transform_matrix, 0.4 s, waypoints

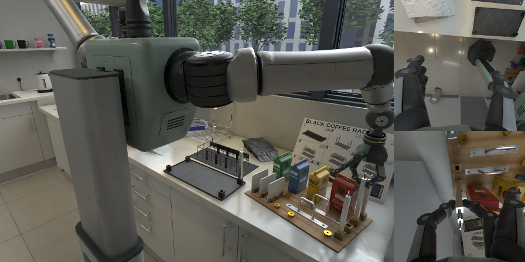R 594 -483 190, 1 0 -100, 18 98 1, 8, tips 0 -14 144, 23 93 137, 0 12 146, -23 93 137. L 307 467 551, 0 0 -100, 0 -100 0, 126, tips 0 76 145, 23 -74 147, 0 -74 147, -23 -74 147. Base. Camera -341 -598 661, 67 66 -34, 70 -71 -2
right matrix: -0.984 0.178 0.009 0.594 0.179 0.984 0.004 -0.483 -0.008 0.006 -1.000 0.190; gripper: 0.008; thumb: 0.000 -0.014 0.144; index: 0.023 0.093 0.137; middle: 0.000 0.012 0.146; ring: -0.023 0.093 0.137
left matrix: 1.000 0.001 -0.002 0.307 0.001 -1.000 -0.001 0.467 -0.002 0.001 -1.000 0.551; gripper: 0.126; thumb: 0.000 0.076 0.145; index: 0.023 -0.074 0.147; middle: 0.000 -0.074 0.147; ring: -0.023 -0.074 0.147
base: 0.000 0.000 0.000

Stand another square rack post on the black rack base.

right matrix: -0.985 0.174 0.012 0.595 0.174 0.985 0.003 -0.483 -0.012 0.005 -1.000 0.202; gripper: 0.000; thumb: 0.000 -0.001 0.140; index: 0.023 0.088 0.140; middle: 0.000 -0.007 0.137; ring: -0.023 0.088 0.140
left matrix: 1.000 0.001 -0.002 0.307 0.001 -1.000 -0.002 0.468 -0.002 0.002 -1.000 0.551
base: 0.000 -0.001 0.000
